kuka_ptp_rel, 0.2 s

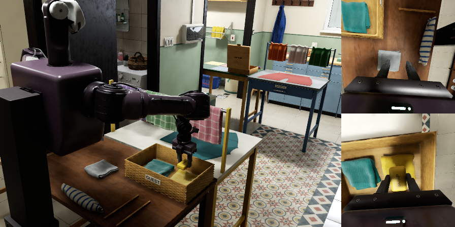R joints 82 30 -107 75 -62 -7 136, 570 -168 114, 14 1 -99, 0 -100 -1, 45. L joints 103 64 -118 135 -64 -4 68, 327 179 212, 0 -19 -98, -100 -1 0, 44. Torso joints 847. Base. Camera -511 -892 839, 75 57 -34, 61 -79 3

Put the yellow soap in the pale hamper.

R: PTP_REL {A1 -2.39, A2 -1.77, A3 -0.52, A4 -4.07, A5 2.29, A6 0.05, A7 -2.00}
R: GRIP(41.9)
